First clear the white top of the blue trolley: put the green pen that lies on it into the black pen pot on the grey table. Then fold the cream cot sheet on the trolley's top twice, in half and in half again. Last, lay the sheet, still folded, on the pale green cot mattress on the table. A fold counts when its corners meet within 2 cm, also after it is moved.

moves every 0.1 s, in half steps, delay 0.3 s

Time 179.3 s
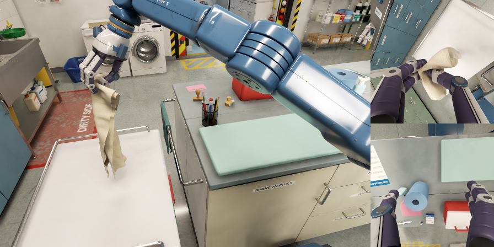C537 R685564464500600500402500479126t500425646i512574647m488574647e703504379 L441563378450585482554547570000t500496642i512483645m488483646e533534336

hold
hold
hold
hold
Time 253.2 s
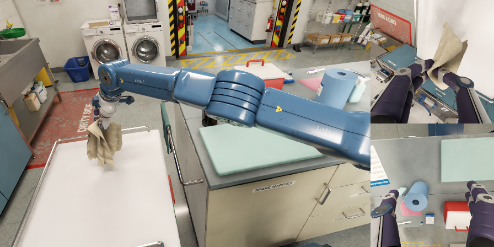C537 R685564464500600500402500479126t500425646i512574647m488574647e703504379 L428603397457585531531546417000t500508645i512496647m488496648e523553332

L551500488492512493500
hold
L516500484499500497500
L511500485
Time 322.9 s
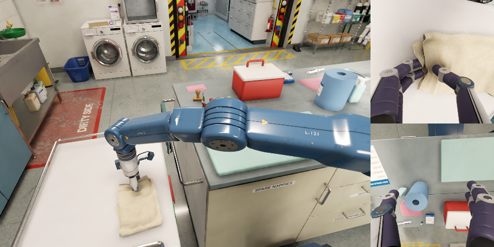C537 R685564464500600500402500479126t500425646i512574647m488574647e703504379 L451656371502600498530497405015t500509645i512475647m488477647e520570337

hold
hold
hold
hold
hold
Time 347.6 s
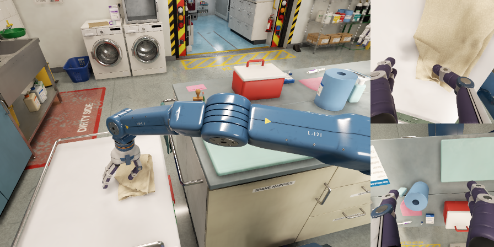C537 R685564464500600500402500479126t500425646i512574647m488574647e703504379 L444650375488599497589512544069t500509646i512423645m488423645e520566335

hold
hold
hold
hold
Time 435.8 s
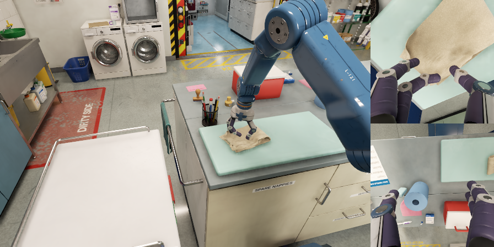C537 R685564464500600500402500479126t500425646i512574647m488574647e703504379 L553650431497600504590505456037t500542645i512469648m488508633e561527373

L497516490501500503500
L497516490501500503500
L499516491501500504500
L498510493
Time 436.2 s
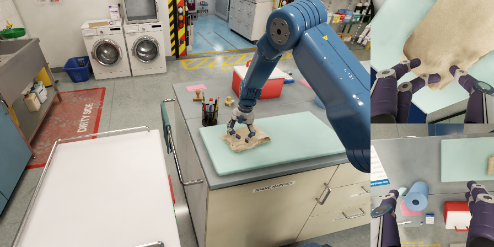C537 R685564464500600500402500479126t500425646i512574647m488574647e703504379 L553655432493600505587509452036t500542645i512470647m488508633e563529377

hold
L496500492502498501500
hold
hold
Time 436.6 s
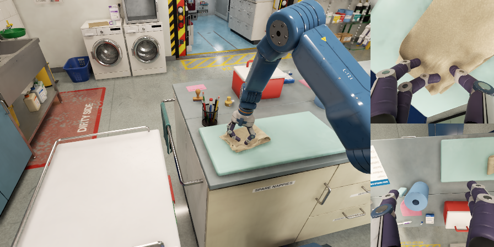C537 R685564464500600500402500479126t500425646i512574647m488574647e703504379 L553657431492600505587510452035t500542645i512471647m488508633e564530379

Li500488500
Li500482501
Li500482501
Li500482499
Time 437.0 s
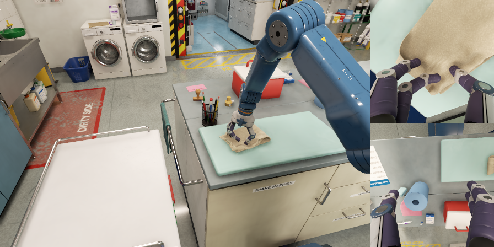C537 R685564464500600500402500479126t500425646i512574647m488574647e703504379 L553657431492600506587510452036t500542645i512470647m488508633e564530378

Li500485499
Li500487499
Li500491500
hold
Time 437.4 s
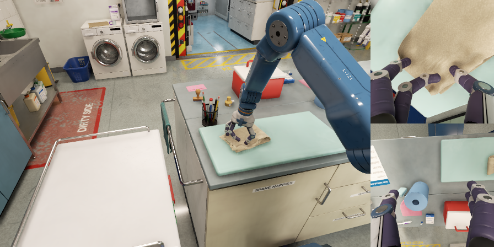C537 R685564464500600500402500479126t500425646i512574647m488574647e703504379 L553657431492600506587510452046t500542645i512449647m488508633e564530378

hold
Li500499500
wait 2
Li500497501
hold
Li500496501
Li500495500
Li500494499
Li500495499
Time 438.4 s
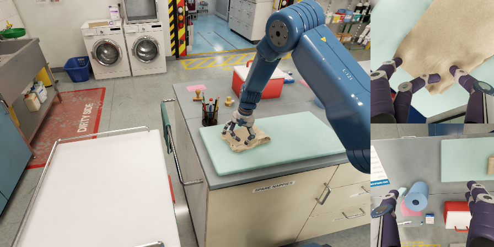C537 R685564464500600500402500479126t500425646i512574647m488574647e703504379 L553657431492599506587510452054t500542645i512433648m488508633e564530378

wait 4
L494504494494496492500
L494508494491492484500
L496506494494494487500
L496502494
hold
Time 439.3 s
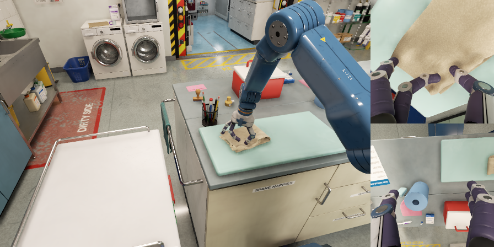C537 R685564464500600500402500479126t500425646i512574647m488574647e703504379 L553657431494600504588507453056t500542645i512428647m488508633e563531378

hold
L498494493
L498484493
L496472494
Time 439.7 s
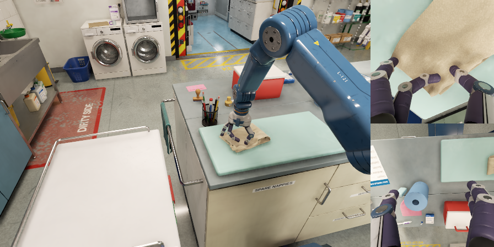C537 R685564464500600500402500479126t500425646i512574647m488574647e703504379 L553658431500600501589500455057t500542645i512428647m488508633e560533378

L496464492
L498460493
L498460493
L498474493
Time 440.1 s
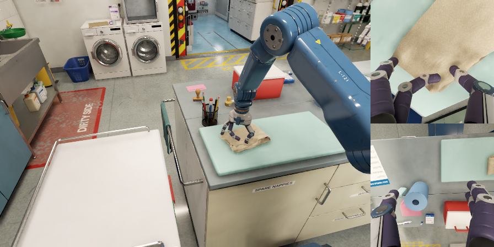C537 R685564464500600500402500479126t500425646i512574647m488574647e703504379 L553655432500600501589500455057t500542645i512428647m488508633e560531377

hold
hold
hold
Li500503499
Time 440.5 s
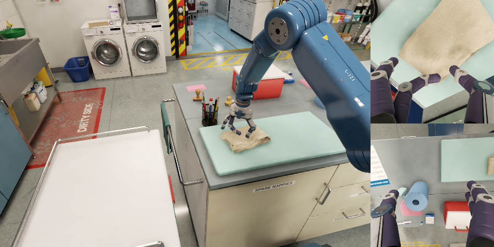C537 R685564464500600500402500479126t500425646i512574647m488574647e703504379 L553648431500600502589501455057t500542645i512428647m488508633e561527373

Li500511503
Li500519505
Li500519504
Li500518503
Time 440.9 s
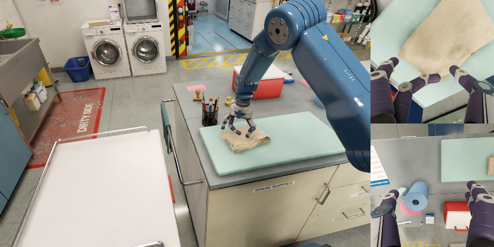C537 R685564464500600500402500479126t500425646i512574647m488574647e703504379 L553648432500600501589501455056t500542645i512430647m488508633e561527373

Li500512501
Li500510500
Li500507499
Li500506499
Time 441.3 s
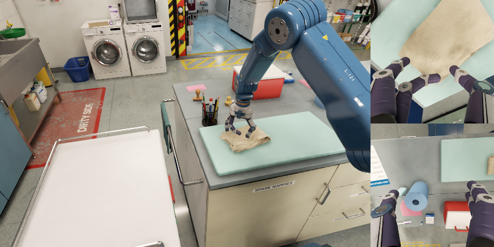C537 R685564464500600500402500479126t500425646i512574647m488574647e703504379 L553648432500600501589501455046t500542645i512451651m488508633e561527373

Li500505498
Li500505498
Li500505498
Lt500490500i500505498m500493506
Lt500484501i500512498m500485509
Lt500484501m500485508
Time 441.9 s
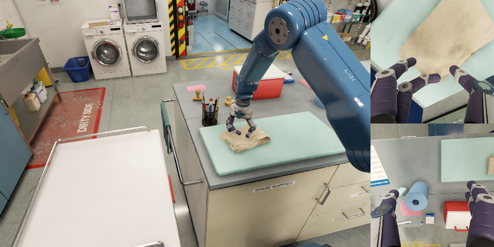C537 R685564464500600500402500479126t500425646i512574647m488574647e703504379 L553648432500600501589501455039t500542645i512463649m488508633e561527373

Lt500485501m500484508
Lt500486499m500483506
Lt500490499m500483506
Lm500482505
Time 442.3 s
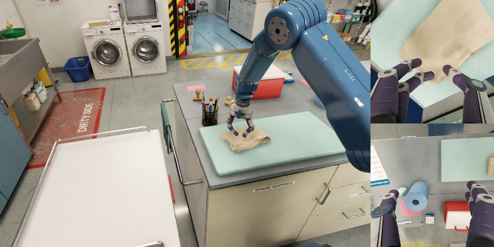C537 R685564464500600500402500479126t500425646i512574647m488574647e703504379 L553648432500600501589501455024t500526646i512474647m488494642e561527373

Lm500482504
Lm500482503
Lm500481501
Lm500481500
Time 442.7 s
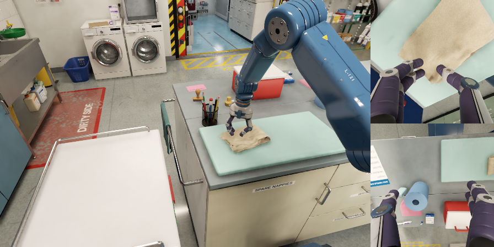C537 R685564464500600500402500479126t500425646i512574647m488574647e703504379 L553648432500600501589501455025t500516646i512475647m488473649e561527373

Lm500481499
Lm500481498
L496498494m500482497
L485502501499496502500m500485497
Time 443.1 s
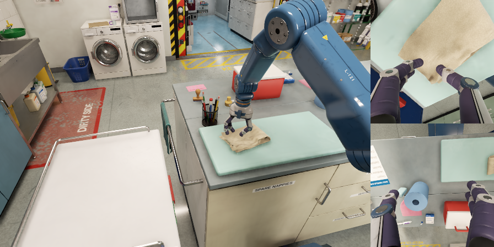C537 R685564464500600500402500479126t500425646i512574647m488574647e703504379 L553648432500600501589501455035t500516646i512475647m488451650e561527373

L473506510499492502500m500488497
L468508514500490500500m500491498
L468508514500490500500m500493498
L468506512501490503500m500494499
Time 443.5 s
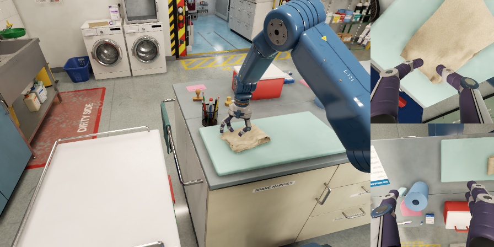C537 R685564464500600500402500479126t500425646i512574647m488574647e703504379 L551649433500600501590501457044t500516646i512475647m488434648e561528374

L471506511501490503500m500494499
L482502504m500495499
hold
hold
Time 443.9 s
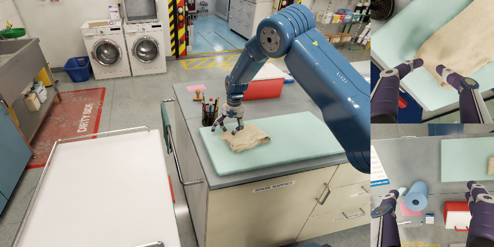C537 R685564464500600500402500479126t500425646i512574647m488574647e703504379 L544651437499600502593501463049t500516646i512475647m488424645e558532376

hold
L498504493
L498512493
L496516494
L496516494
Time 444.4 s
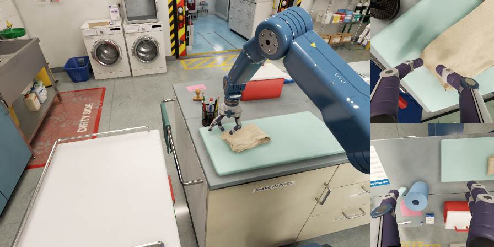C537 R685564464500600500402500479126t500425646i512574647m488574647e703504379 L543652438499600502593501464051t500516646i512475647m488421645e557534377

L496514494
L496514492
L496512492
L498510493
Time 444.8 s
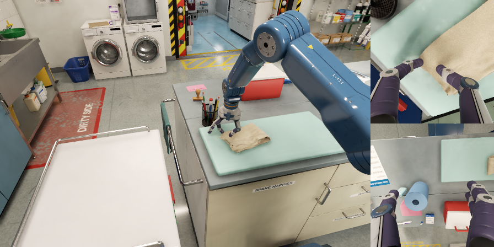C537 R685564464500600500402500479126t500425646i512574647m488574647e703504379 L543655438499600502593501464051t500516646i512475647m488421645e557536378

L498504493
hold
hold
hold
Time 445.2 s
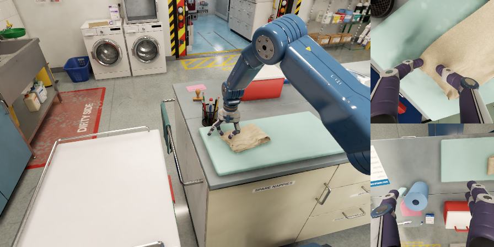C537 R685564464500600500402500479126t500425646i512574647m488574647e703504379 L543658438499600502593501464050t500515645i512475647m488421645e557538380

Li500507500
hold
hold
hold
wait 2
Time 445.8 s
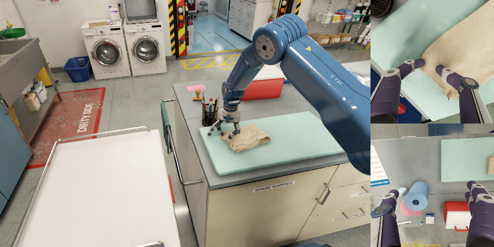C537 R685564464500600500402500479126t500425646i512574647m488574647e703504379 L543658438499600502593501464048t500515645i512479647m488421645e557538380

hold
hold
hold
Li500493500
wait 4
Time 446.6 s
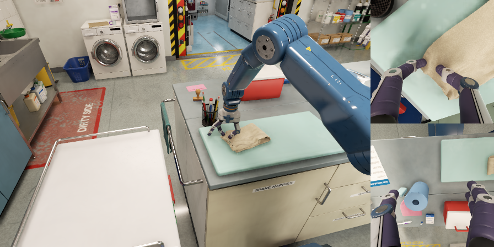C537 R685564464500600500402500479126t500425646i512574647m488574647e703504379 L543658438499600502593501464048t500515645i512480647m488421645e557538380

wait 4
L497494495
L497486495
L496476492
L494468492498498499500
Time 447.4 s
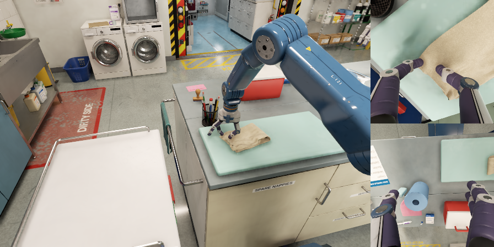C537 R685564464500600500402500479126t500425646i512574647m488574647e703504379 L543658438499600502593501464050t500515645i512475647m488421645e557538380

L492466491
L492468491499500497500
L494480492
hold
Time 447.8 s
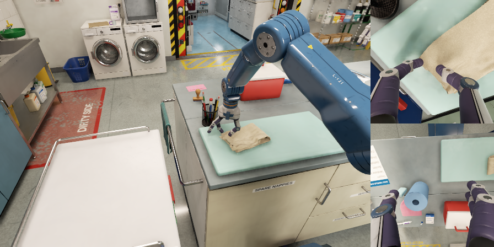C537 R685564464500600500402500479126t500425646i512574647m488574647e703504379 L542653438500600501594500465050t500516645i512475647m488421645e557536378

L497496495499498502500
hold
hold
Lt500510500i500489500m500505502
